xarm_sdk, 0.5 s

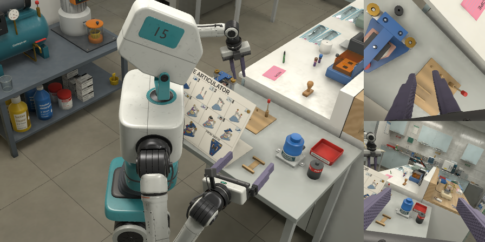R 341 -254 1247, 59 80 -7, 79 -56 23, 128. L 433 550 1022, 26 8 -96, 96 9 27, 32. Base. Camera 67 -1227 2218, 5 77 -64, 100 -2 5
right.set_servo_cartesian([340.6, -253.9, 1246.9, 107.2, -76.2, 126.9])
right.set_gripper_position(850)
left.set_servo_cartesian([433.1, 549.7, 1022.1, 164.5, -3.2, 96.3])
left.set_gripper_position(212)
base.move(0.0, 0.0, 0.0)

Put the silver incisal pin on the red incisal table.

right.set_servo_cartesian([340.5, -253.6, 1246.8, 107.2, -76.2, 127.0])
left.set_servo_cartesian([516.0, 501.3, 1019.3, 170.1, 11.8, 135.0])
base.move(-0.3, 0.0, 0.0)
